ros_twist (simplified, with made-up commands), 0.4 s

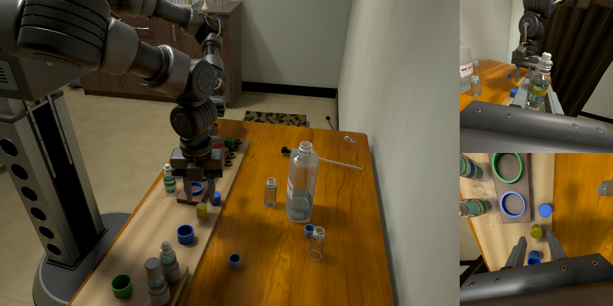R 533 -170 69, 0 0 -100, 97 24 0, 41. L 459 17 159, 17 -99 0, -99 -17 0, 29. Base. Camera 794 -728 590, -26 79 -55, 95 31 -2

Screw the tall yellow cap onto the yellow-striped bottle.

right_twist: {linear: {x: 0.000, y: 0.000, z: -0.082}, angular: {x: 0.00, y: 0.00, z: 0.00}}
right_gripper: {position: 0.041}
left_twist: {linear: {x: 0.000, y: 0.000, z: 0.000}, angular: {x: 0.00, y: 0.00, z: 0.00}}
left_gripper: {position: 0.019}
cmd_vel: {linear: {x: 0.000, y: 0.000}, angular: {z: 0.000}}
